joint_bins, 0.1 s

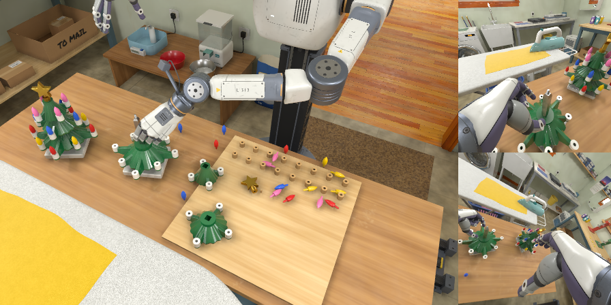R joints 100 79 -69 123 -106 98 -119, 460 -380 384, 0 0 -100, 92 -39 0, 96, tips 15 -12 123, 21 106 124, 4 106 125, -13 107 122, -28 104 102. L joints 75 -2 -88 65 51 -41 81, 622 -232 158, -9 -56 -83, -98 17 -1, 31, tips 15 -15 124, 15 -78 126, 6 -43 74, -10 -40 66, -21 -39 59. Torso joints 721. Base. Camera 1127 301 843, -59 -31 -74, -46 89 0

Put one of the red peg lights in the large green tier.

128 128 128 128 128 128 128 255 128 128 128 128 128 128 128 128 128 128 128 128 128 128 128 130 135 126 138 131 131 117 49 128 125 128 128 129 128 128 128 128 128 128 128 128 128 128 128 128 128 128
